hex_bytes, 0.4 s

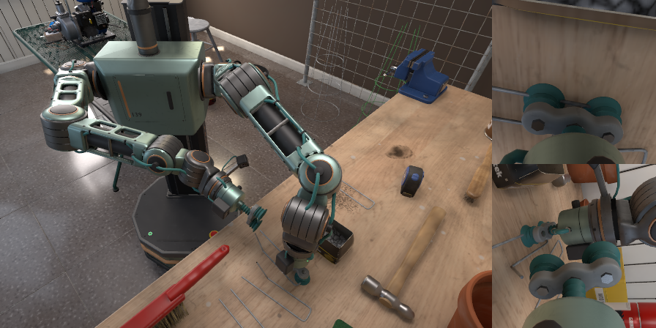R 28 527 377, 76 22 -61, 17 -98 -13, 40. L 102 624 313, 0 100 -1, 60 -1 -80, 40. Camera 614, 0 69 72, 100 0 0

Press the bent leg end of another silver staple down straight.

7BF7B792D7F682581F000801800800800800800000
